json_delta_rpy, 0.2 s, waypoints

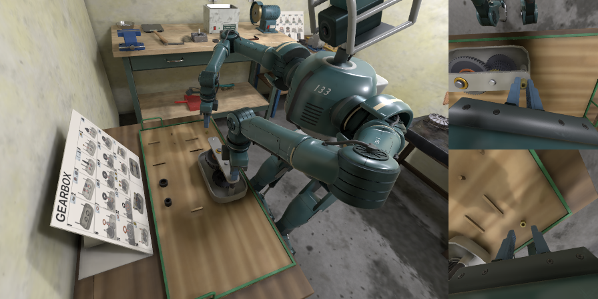R 361 -282 76, 1 0 -100, -46 -89 0, 34. L 391 90 138, 0 0 -100, 27 96 0, 13. Base. Camera 622 505 676, -31 -67 -68, -93 36 7

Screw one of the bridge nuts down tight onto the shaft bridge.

{"right": {"position": {"x": -0.1, "y": 0.0, "z": 0.2}}, "left": {"position": {"x": -0.1, "y": 1.0, "z": 0.0}, "rotation": {"roll": 0.0, "pitch": 0.0, "yaw": -29.7}, "grip": 0.00}, "base": {"forward": -0.1, "left": 0.1, "turn_left": 0.0}}
